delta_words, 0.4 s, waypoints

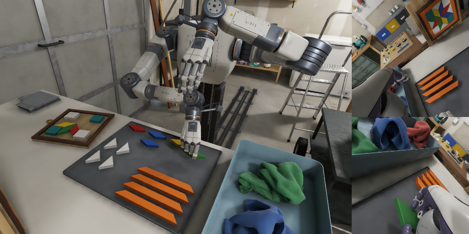R 89 562 647, 0 100 0, -9 0 -100, 20, tips 17 22 107, 17 70 108, 6 44 67, -10 40 60, -21 39 54. L 51 249 620, 0 100 0, 45 0 89, 96, tips 15 12 123, 21 -106 124, 4 -106 125, -13 -107 122, -28 -104 102. Base. Camera 608, 1 52 86, 100 -3 0

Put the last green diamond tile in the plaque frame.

R left 91 up 10 away 34 cw 1 close 15t500510496i502488495m500500497r500501497l500500498 L left 1 tipaway 0 B500500500
